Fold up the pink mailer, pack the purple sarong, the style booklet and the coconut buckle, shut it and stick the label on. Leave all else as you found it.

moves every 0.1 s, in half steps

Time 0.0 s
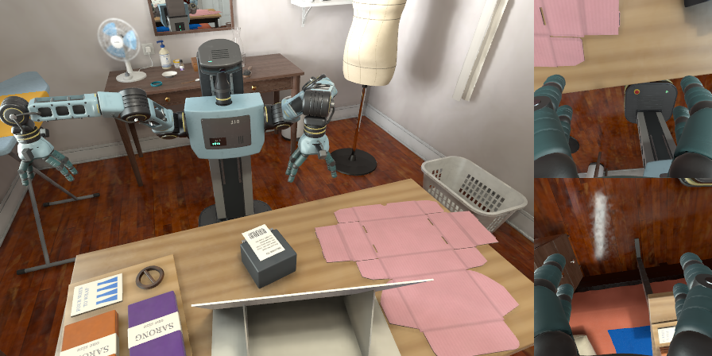C536 R329643449500600500599500514112t519434631i519566631m481566631r481434631e394601487 L533638440500600500401500486112t519566631i519434631m481434631r481566631e547603513

R501498502t500501500i500499500m500499500r500501500 L500500503t500499500i500501500m500501500r500499500
R501494502t500512500i500488500m500488500r500512500 L501496502t500488500i500512500m500512500r500488500
R500490503 L501490502
R500488503t500511500i500489500m500489500r500511500 L501488502t500489500i500511500m500511500r500489500
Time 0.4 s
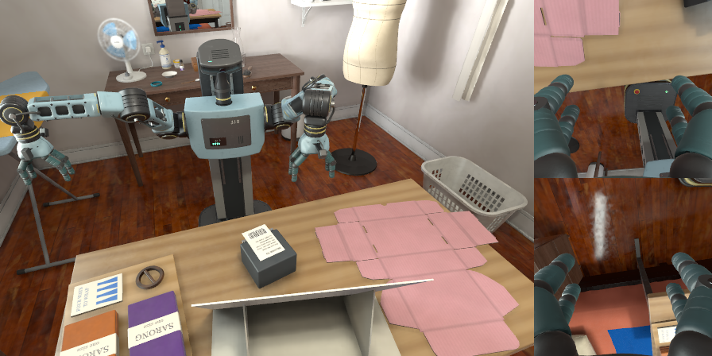C536 R329642449500600500599500514095t519445631i519556632m481556632r481444632e393601487 L533637440500600500401500486095t519555631i519444631m481444631r481556631e547603513

Rt500510499i500490499m500490499r500510499 Lt500489499i500511499m500511499r500489499
Rt500511500i500490500m500490500r500510500 Lt500489500i500511500m500511500r500489500
Rt500511500i500489500m500489500r500511500 L501498504t500489500i500511500m500511500r500489500
Rt500512500i500489500m500489500r500511500 Lt500488500i500512500m500512500r500488500
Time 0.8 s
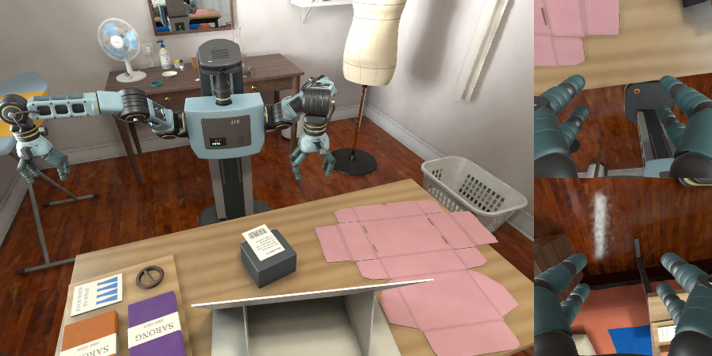C536 R329641449500600500599500514071t519457631i519545631m481545631r481455631e393601488 L533636440500600500401500486071t519543631i519455631m481455631r481545631e547602513

Rt500512500i500489500m500489500r500511500 Lt500488500i500511500m500511500r500489500
Rt500512500i500489500m500489500r500511500 Lt500488500i500511500m500511500r500489500
Rt500512500i500489500m500489500r500511500 Lt500488500i500512500m500512500r500488500
R503498503t500505500i500488500m500488500r500512500 Lt500495500i500512500m500512500r500488500
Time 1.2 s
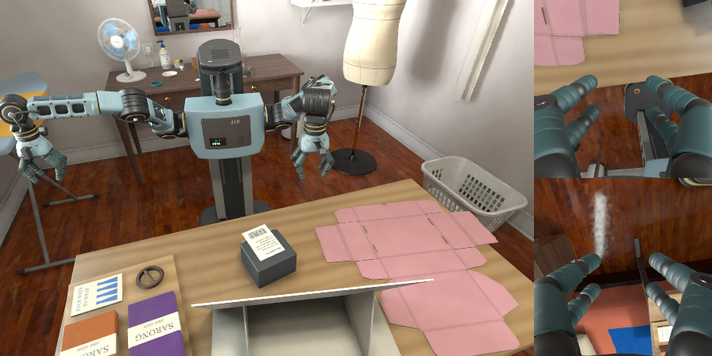C536 R329641449500600500599500514044t519472631i519532632m481532632r481468632e393601488 L533636440500600500401500486044t519528631i519468631m481468631r481532631e547602513

Rt500505500i500495500m500495500r500505500 L501498504t500495500i500505500m500505500r500495500
Ri500494500m500494500r500506500 Lt500499500
R501498504t500505499i500495499m500495499r500505499 Lt500493499i500507498m500507498r500493498
Rt500509498i500488497m500488497r500512497 Lt500499499i500502499m500502499r500498499
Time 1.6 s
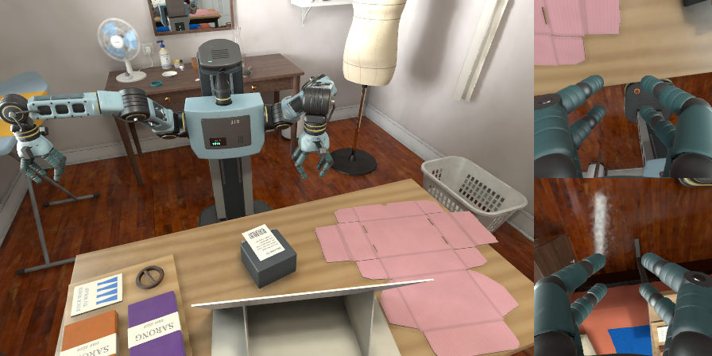C536 R329641449500600500599500514033t519476631i519525631m481525631r481475631e393601488 L533636440500600500401500486033t519524631i519475631m481475631r481525631e547602513

Rt500499500i500499500m500499500r500501500 Lt500495499i500509498m500509498r500491498
Rt500497500 Lt500502501i500499501m500499501r500501501
R501496502i500504501m500504501r500496501 Lt500502501i500499501m500499501r500501501
R501492502 L501494502
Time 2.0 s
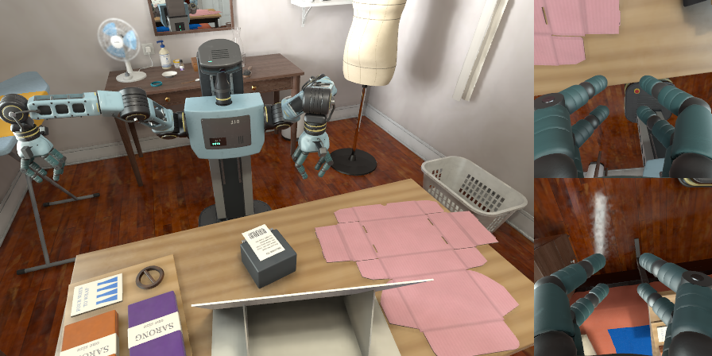C536 R329641449500600500599500514033t519475631i519524631m481524631r481476631e393601488 L533636440500600500401500486032t519524631i519476631m481476631r481524631e547602513

R501482502e499486498 L501484502e497486497
R500472503e499472498 L500472503e499472498
R500458503e500458497 L500458503e500456497
R501448504e499450498 L501448504e499450498
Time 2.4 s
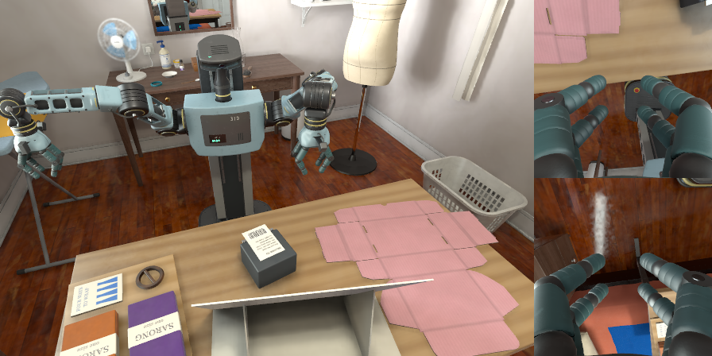C536 R329636449500600500599500514034t519475631i519525631m481525631r481475631e393597488 L533631440500600500401500486034t519525631i519475631m481475631r481525631e547598513

R501436502e497446500 L501436502e493446495
R501432502e496444501 L501434502e493444495
R501432502e496444501 L500434503e493444495
R500438503e497444500 L500440503e496446495
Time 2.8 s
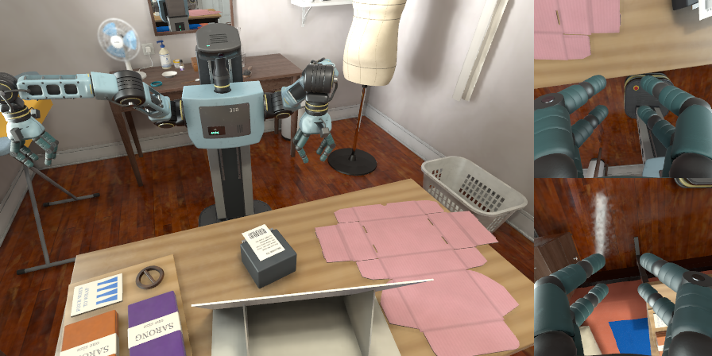C536 R329625449500600500599500514034t519475631i519525631m481525631r481475631e393588488 L533621440500600500401500486034t519525631i519475631m481475631r481525631e546589513

R503442503e499446498 L501442504e497446497
R501446502e500448497 L503446503e499448498
R501446502e500448497 L503446503e497448497
R501444502e499446498 L501444502e497448497
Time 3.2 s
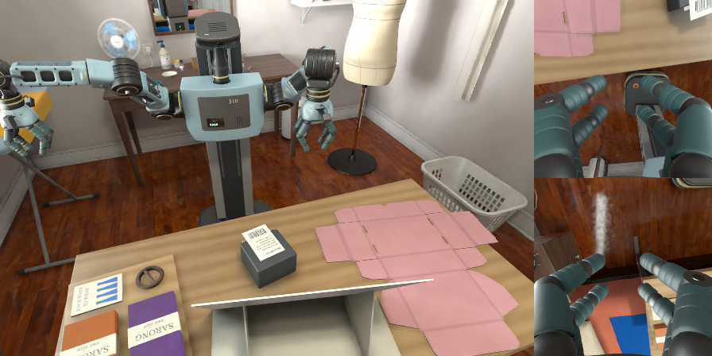C536 R329616449500600500599500514034t519475631i519525631m481525631r481475631e393579488 L533611440500600500401500486034t519525631i519475631m481475631r481525631e546580513

R500444503e500446500 L500446503e497446497
R501444504e500446500 L500444503e497446497
R501446504e500448497 L500446503e499448498
R503444503e500448497 L500446503e499448496
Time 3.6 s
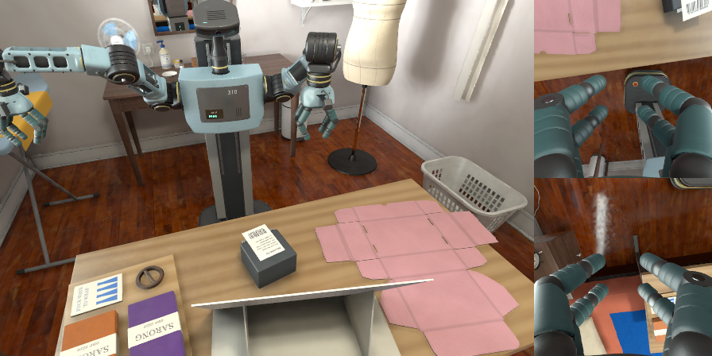C536 R329607449500600500599500514034t519475631i519525631m481525631r481475631e393570488 L533602440500600500401500486034t519525631i519475631m481475631r481525631e546571513

R501444502e499448498 L501446502e499448496
R501444502e499446498 L503446503e497446497
R500444503e497446500 L503442503e497446497
R500442503e499446498 L501442504e497446497
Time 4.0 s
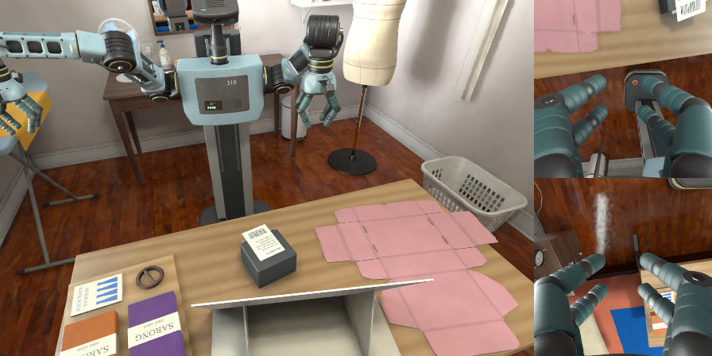C536 R329598449500600500599500514034t519475631i519525631m481525631r481475631e393560488 L533593440500600500401500486034t519525631i519475631m481475631r481525631e546562513

R500444503e499446498 L500444503e497446497
R501442502e499446498 L500444503e497446497
R503444503e500446500 L500444503e497446497
R503446503e502448499 L501448504e500448497
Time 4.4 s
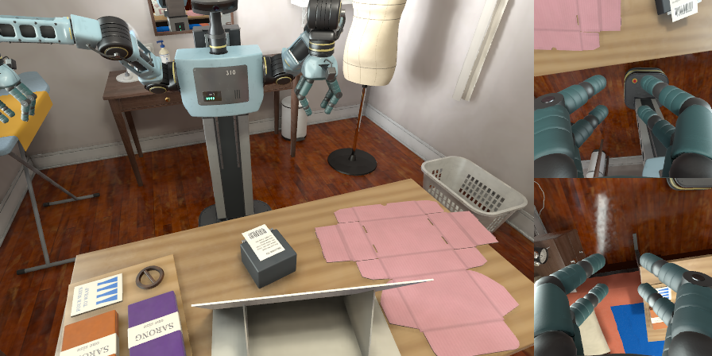C536 R329589449500600500599500514034t519475631i519525631m481525631r481475631e393551488 L533584440500600500401500486034t519525631i519475631m481475631r481525631e546552513

R503456503e505450496 L501456504e504450499
R500468503e503460495 L503468503e504460499
R501480502
L501492502
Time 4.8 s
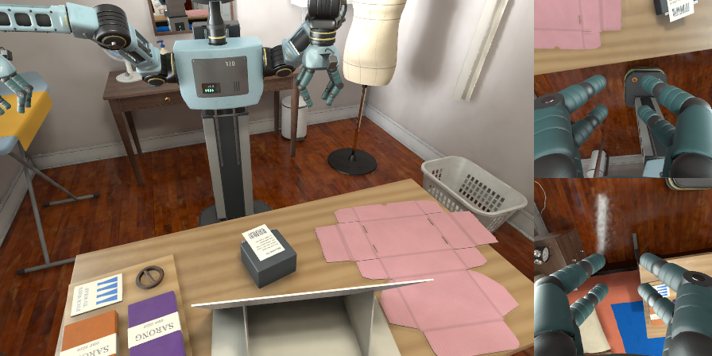C536 R329584449500600500599500514034t519475631i519525631m481525631r481475631e393544488 L533579440500600500401500486034t519525631i519475631m481475631r481525631e547545513

hold
hold
hold
R501498504
B501503500
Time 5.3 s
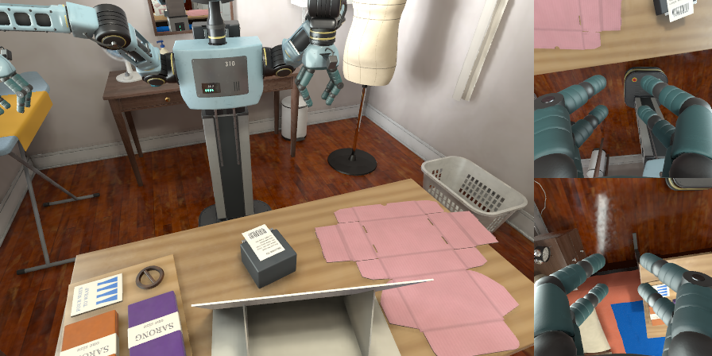C536 R329584449500600500599500514034t519475631i519525631m481525631r481475631e393544488 L533579440500600500401500486034t519525631i519475631m481475631r481525631e547545513

B503509499
B506518499
B509526498
B511534498
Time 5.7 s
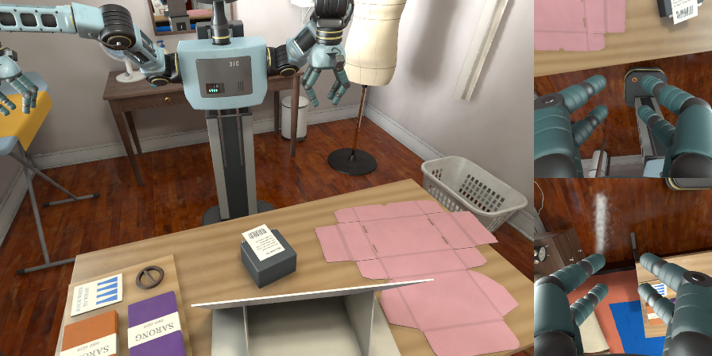C536 R335584448500600500599500514034t519475631i519525631m481525631r481475631e400544487 L539579439501600500401501486034t519525631i519475631m481475631r481525631e554545512

B513541497
B516548497
B518553496
B520558496
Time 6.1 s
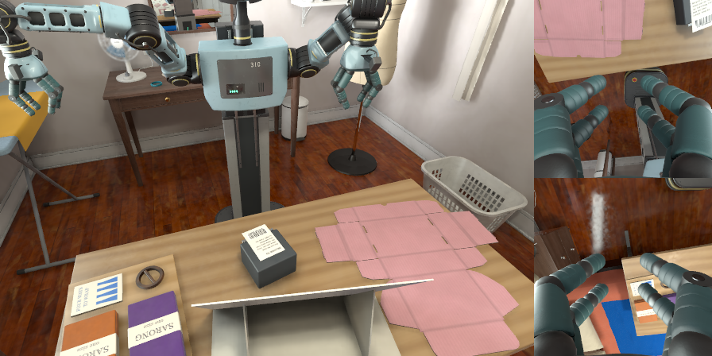C536 R354584446500600500599500513034t519475631i519525631m481525631r481475631e419544483 L558579435500600500401500487034t519525631i519475631m481475631r481525631e573545507

B521562495
B522566495
B522569495
B523570495
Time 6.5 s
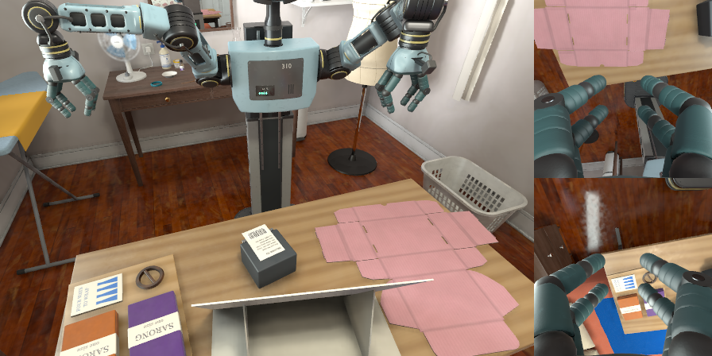C536 R381584442500600500599500512034t519475631i519525631m481525631r481475631e446544479 L585579428500600500401500488034t519525631i519475631m481475631r481525631e601545500

B523570495
B523569495
B522567496
B522564496
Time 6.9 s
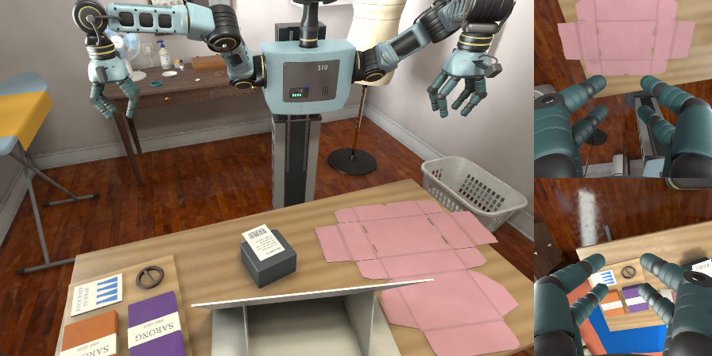C536 R409584437500600500599500510034t519475631i519525631m481525631r481475631e475544474 L613579421500600500401500490034t519525631i519475631m481475631r481525631e630545493

B521561496
B519557496
B517551496
B515545496
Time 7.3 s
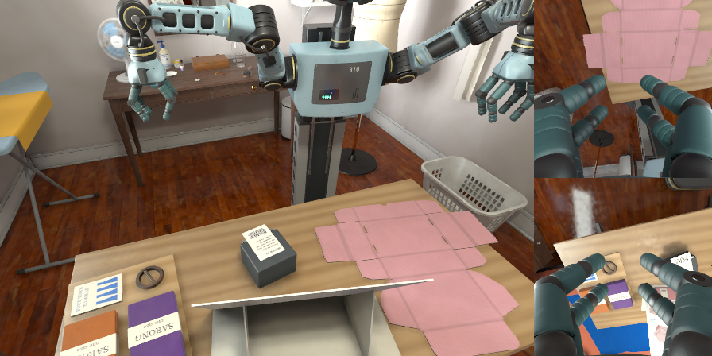C536 R433584433500600500600500509034t519475631i519525631m481525631r481475631e499544469 L637579414500600500400500491034t519525631i519475631m481475631r481525631e654545486

B512538497
B510531498
B508523499
B505515499
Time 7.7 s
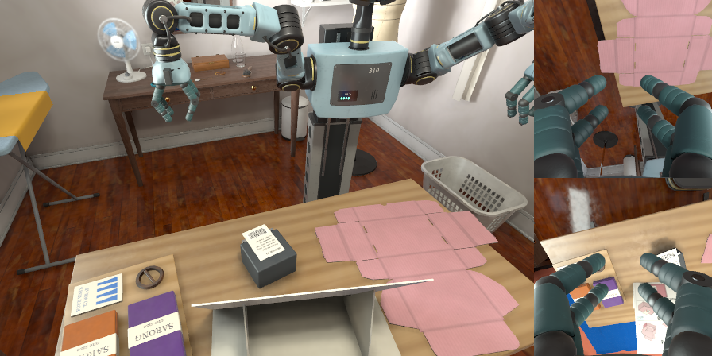C536 R447584431500600500600500508034t519475631i519525631m481525631r481475631e512544466 L650579410500600500400500492034t519525631i519475631m481475631r481525631e667545482

hold
hold
hold
L497500503
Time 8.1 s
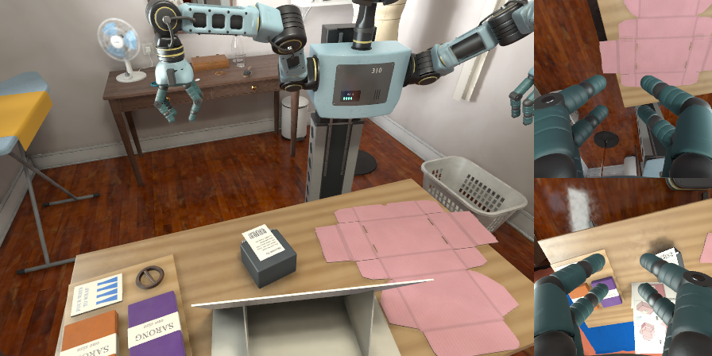C536 R447584431500600500600500508034t519475631i519525631m481525631r481475631e514544466 L650579410500600500400500492034t519525631i519475631m481475631r481525631e669545482

L500510500501504502500
L499526498504514507500
L489544499507526512500
L477564498510538518500
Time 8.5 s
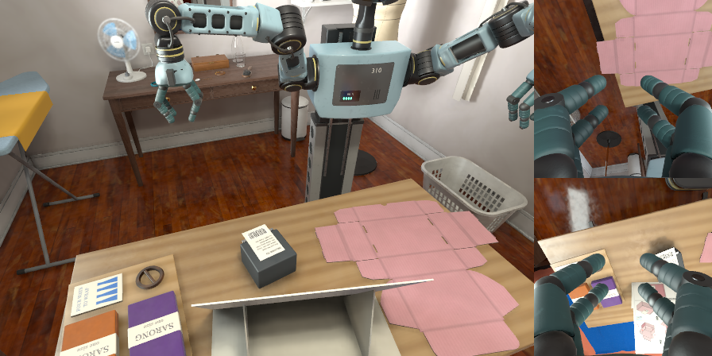C536 R447584431500600500600500508034t519475631i519525631m481525631r481475631e514544466 L650582410497600502400497498034t519525631i519475631m481475631r481525631e670547481

L470584498510548525500e524556470
L464604501511558532500e532572466
L461618506509568539500e539588468
L459628513505574547500e541600472
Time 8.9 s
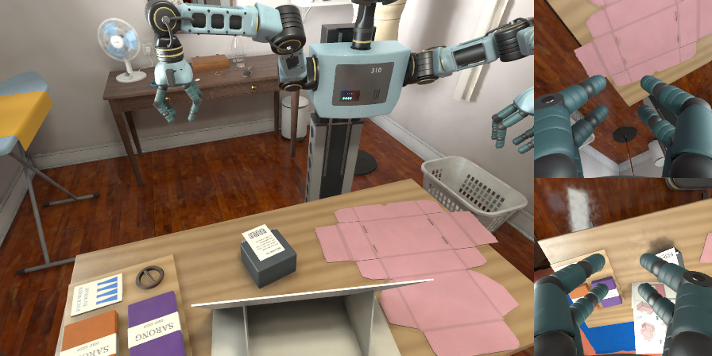C536 R447584431500600500600500508034t519475631i519525631m481525631r481475631e514544466 L644598409484598511406481528034t519525631i519475631m481475631r481525631e674557476

L456632523500578557500e546610481
L460632530493580565500e549620491
L465630539484578569500e552626501
L474624544475574574500e555636517
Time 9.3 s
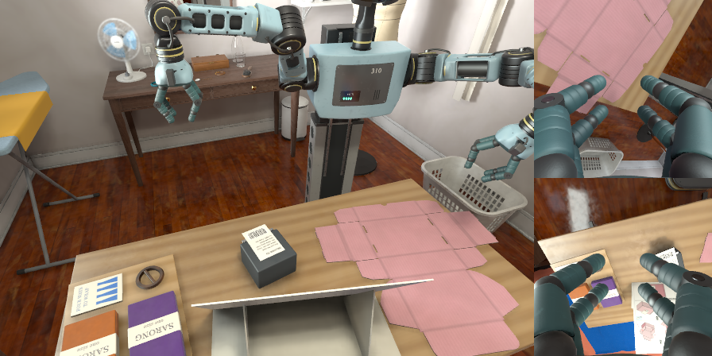C536 R447584431500600500600500508034t519475631i519525631m481525631r481475631e514544466 L636620413460589523439455565034t519525631i519475631m481475631r481525631e682575474

L485616548465568577500e555634535
L500606551455560578500e555630555
L516596554444550574500e556620575
L533584556433540567500e556608594
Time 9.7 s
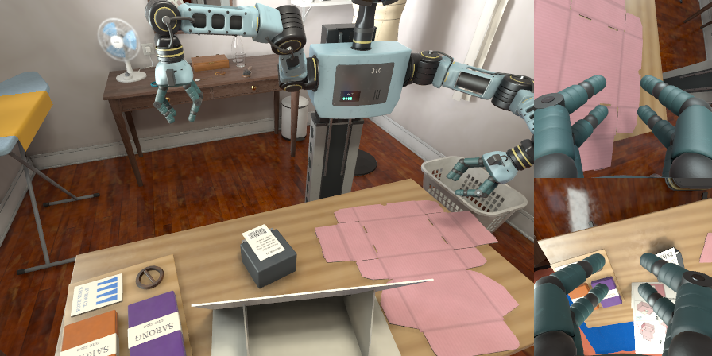C536 R447584431500600500600500508034t519475631i519525631m481525631r481475631e514544466 L634638421434571524487457590034t519525631i519475631m481475631r481525631e692596482

L548574556427534557500e552586605
L562566558422528543500e547564611
L571556558419526530500e541542611
L576548559416524517500e538520611
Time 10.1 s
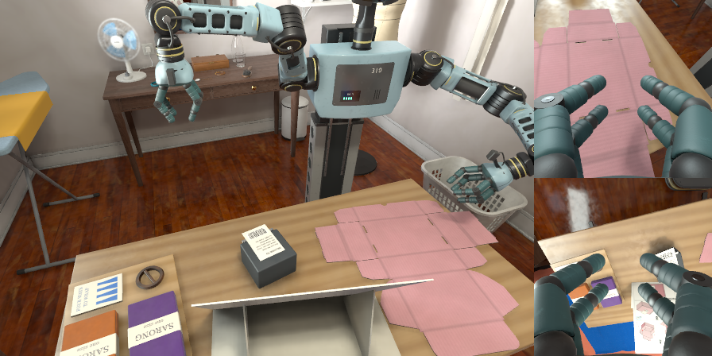C536 R447584431500600500600500508034t519475631i519525631m481525631r481475631e514544466 L642649430419557509511499599034t519525631i519475631m481475631r481525631e701608500

L578540561416526504500e533502604
L574530559418528494500e529486595
L564522556423532485500e523472579
L554516551430536480500e519462564
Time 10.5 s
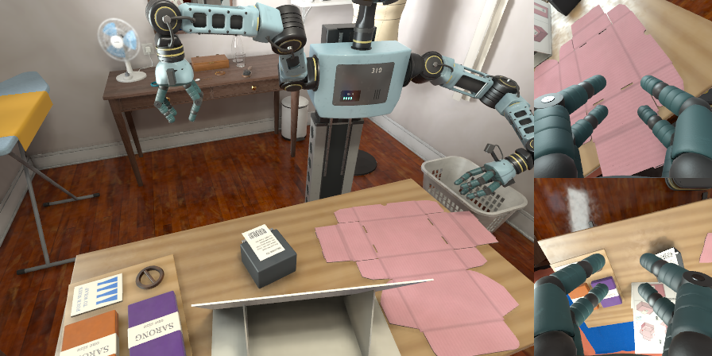C536 R448584431500600500600500508034t519475631i519525631m481525631r481475631e514544466 L655655439419558494526544586034t519525631i519475631m481475631r481525631e706607517

L544510547434540476500e515458550
L533506540441542476500e512456540
L523504535447544476500e509456526
L514502530455542480500e506462513
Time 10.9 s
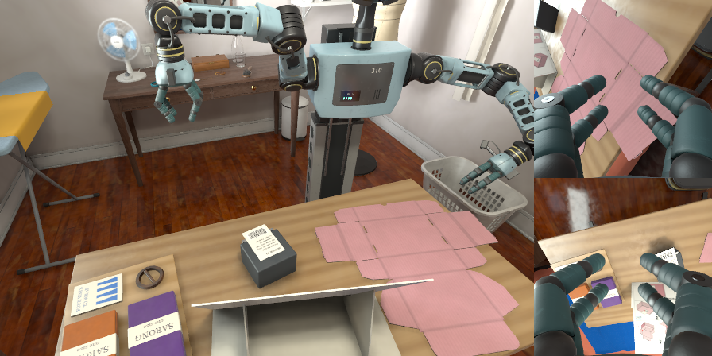C536 R448584431500600500600500508034t519475631i519525631m481525631r481475631e514544466 L661657445426566489550565557034t519525631i519475631m481475631r481525631e708599525

L507500525462538482500e504466512
L501498520470534486500e502470506
L498500517477528488500e503478503
L497498513485520491500
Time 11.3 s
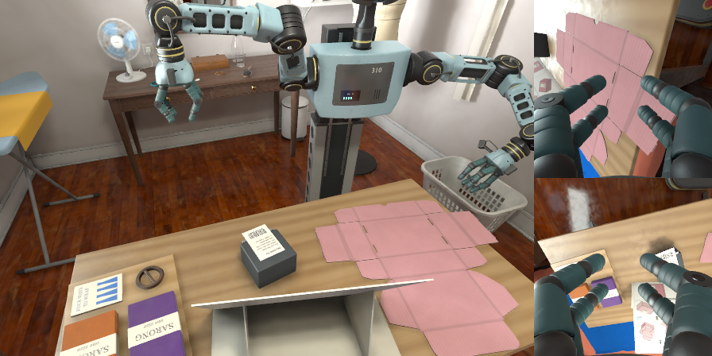C536 R447584431500600500600500508034t519475631i519525631m481525631r481475631e514544466 L662657448430571491565569532034t519525631i519475631m481475631r481525631e709593526

L498500510491512495500
hold
hold
hold
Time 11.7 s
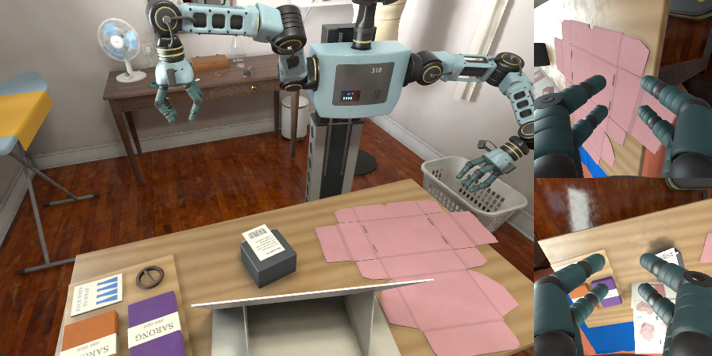C536 R447584431500600500600500508034t519475631i519525631m481525631r481475631e514544466 L662657449431572491568568526034t519525631i519475631m481475631r481525631e709591526

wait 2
R500504503500498500500
R500512503503496500500
R500522503506494501500e505518483
R498534504508490501500e507530477
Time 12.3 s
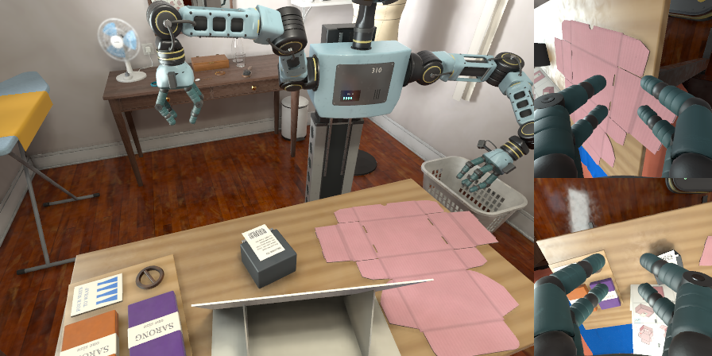C536 R448586431500600502599500511034t519475631i519525631m481525631r481475631e514544465 L662657449431572491568568526034t519525631i519475631m481475631r481525631e709591526

R498544507510486500500e510540468
R499556508513480500500e512548464
R499564511514476501500e516558459
R497574515517472502500e519572456
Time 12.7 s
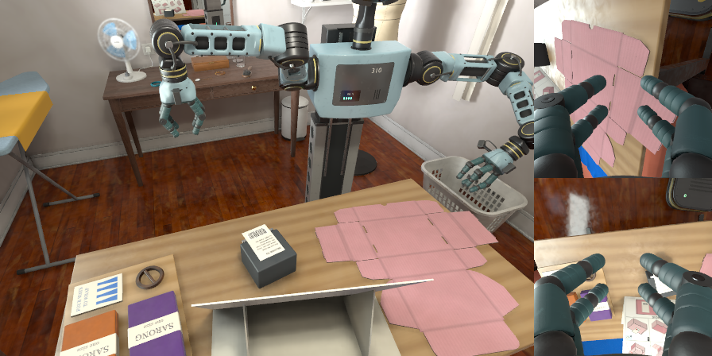C536 R447595432499600509598499522034t519475631i519525631m481525631r481475631e516552459 L662657449431572491568568526034t519525631i519475631m481475631r481525631e709591526

R497580518518468503500e518584452
R495586522520464502500e523596455
R496590527523460502500e523608458
R494592531524454504500e525620464
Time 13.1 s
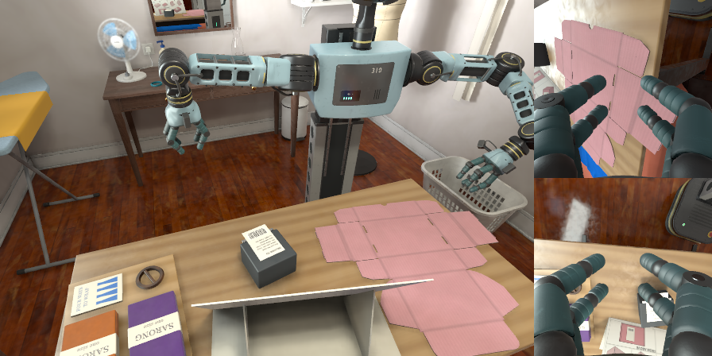C536 R447610436494598520591497542034t519475631i519525631m481525631r481475631e520566452 L662657449431572491568568526034t519525631i519475631m481475631r481525631e709591526

R492592535525448505500e526634471
R488590539528442509500e527646483 Le500506500
R474580550534436516500e527656496
R442558568545432530500e519660510
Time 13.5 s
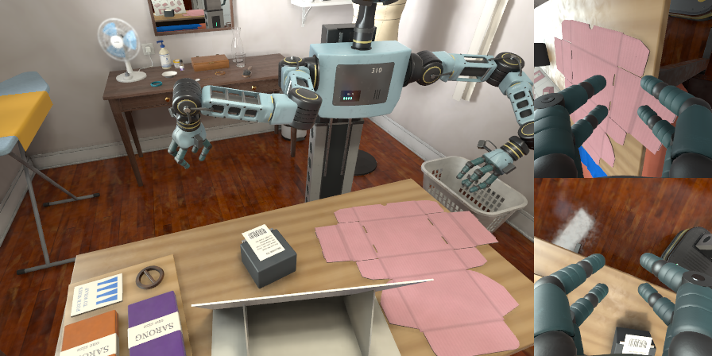C536 R444624443480593532573493568034t519475631i519525631m481525631r481475631e524589448 L662657449431572491568568526034t519525631i519475631m481475631r481525631e709591526

R394508594565430558500e507666528
R349424615590430589500
R339326610612434612500
R371244576631438626500e470630561
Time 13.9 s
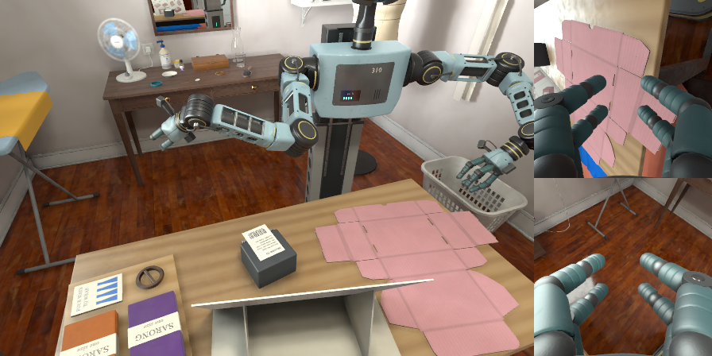C536 R419609461428548551548481586034t519475631i519525631m481525631r481475631e524615454 L662657449431572491568568526034t519525631i519475631m481475631r481525631e709591526

R433200516640444628500e466616566
R504196448648446627500e464606573
R570232376651446622500e460602584
R626300315650442618500e456598595
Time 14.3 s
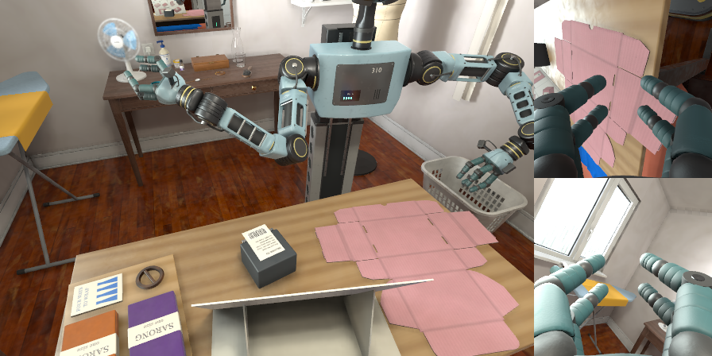C536 R419560451414454523547447570034t519475631i519525631m481525631r481475631e519632464 L662657449431572492568569526034t519525631i519475631m481475631r481525631e709591526

R671384273645434614500e451594604
R708476255637422608500e447586615
R742562265629408601500e442576622
R771636297620394593500e437562629
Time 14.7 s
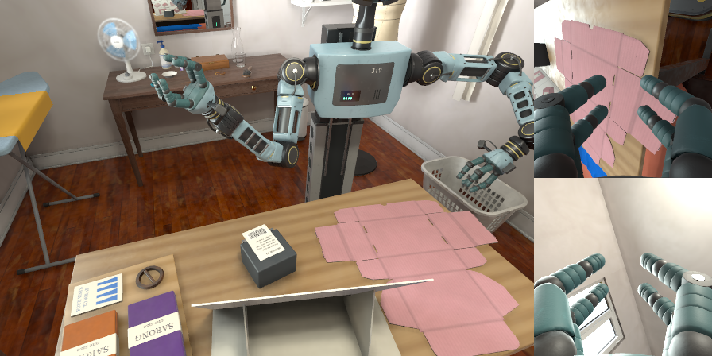C536 R454555410461427444559433546034t519475631i519525631m481525631r481475631e513646480 L662657449431572492568568526034t519525631i519475631m481475631r481525631e709591526

R804686353609380589500e430544626
R837716419601364586500e420524614
R868726492594346578500e405498585
R862710551591344568500e389472544
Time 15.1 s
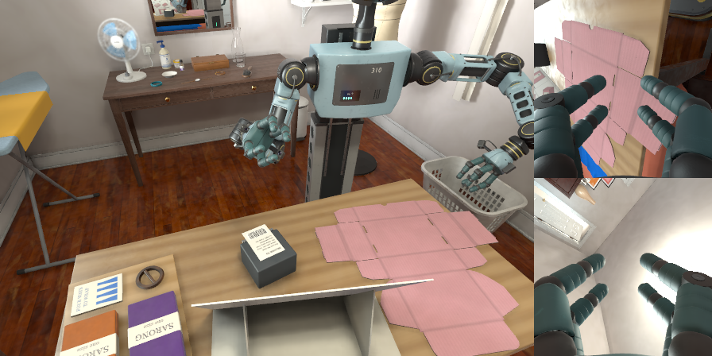C536 R512590395546471416553433552034t519475631i519525631m481525631r481475631e503652499 L662657449431572491568569526034t519525631i519475631m481475631r481525631e709591526

R812682586588358555500e382446501
R738656595588386547500e384428468
R663644592585416544500e394418455
R600640588582440544500e407414455
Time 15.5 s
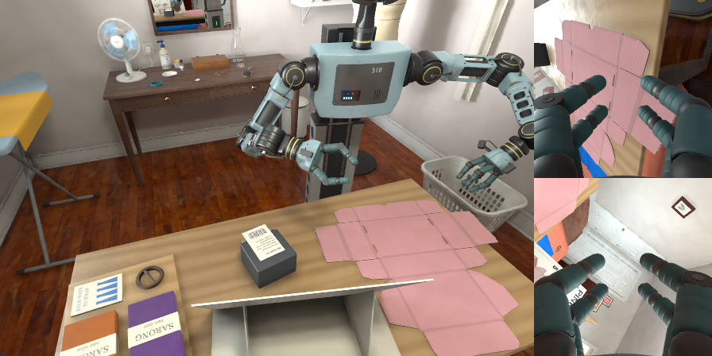C536 R554617411589521459540420545034t519475631i519525631m481525631r481475631e485643499 L662657449431572491568569526034t519525631i519475631m481475631r481525631e709592526

R551638582579458546500e418416463
R513632577575472545500e431418469
R486622571569484544500e441424478
R465610565563492542500e450430486
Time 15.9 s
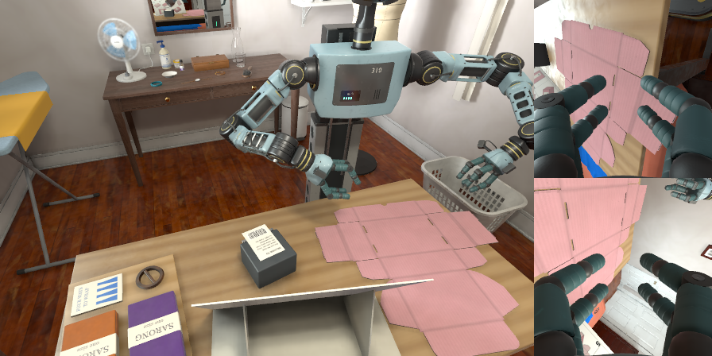C536 R557640425584553489554418518034t519475631i519525631m481525631r481475631e473631494 L662657449431572491568568526034t519525631i519475631m481475631r481525631e709591526

R454594558554498538500e458438490
R451578550546502535500e467448494
R454562542538504528500e476458496
R460546533529504523500e483468498
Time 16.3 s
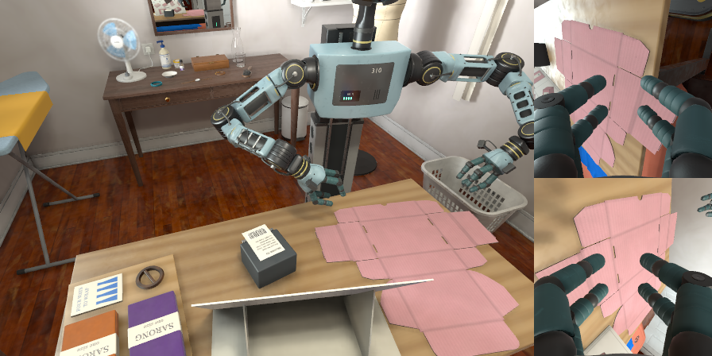C536 R550654433573568504568427497034t519475631i519525631m481525631r481475631e467621494 L662657449431572491568568526034t519525631i519475631m481475631r481525631e709591526

R471530524521504516500e490478498
R481516515e495488497
hold
hold
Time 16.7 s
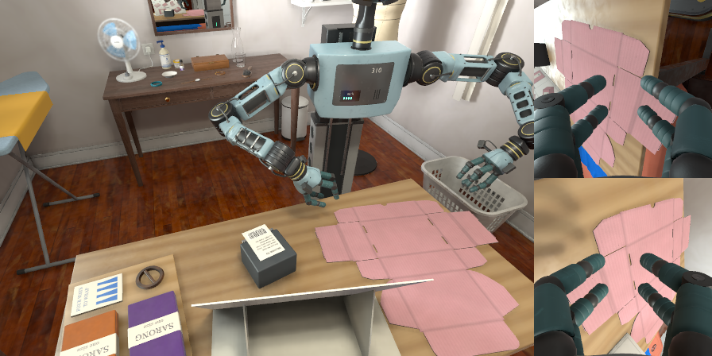C536 R547657435569572508572431491034t519475631i519525631m481525631r481475631e465618494 L662657449431572491568568526034t519525631i519475631m481475631r481525631e709591526

hold
R520532512493492504500 L475530507493508495500
R540564521485484507500 L450562512488514492500
R554588528479478509500 L433586516484520487500
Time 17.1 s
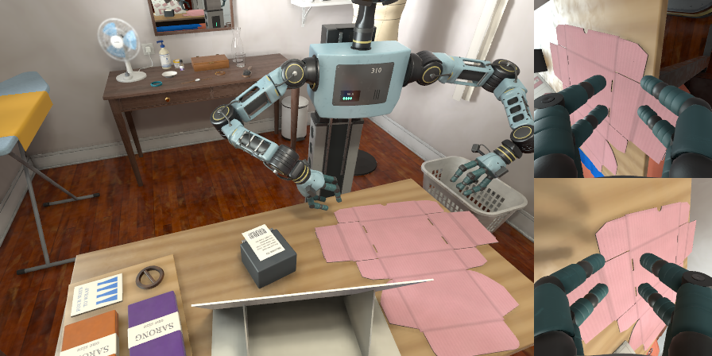C536 R550663437567574509574433498034t519475631i519525631m481525631r481475631e466621493 L658663450433573492571567520034t519525631i519475631m481475631r481525631e709597527

R554592528479478509500 L432592514483520485500
R542586523 L446584510487516490500
R527572514493492504500 L464572506492508494500
R512548508497498503500 L483546504
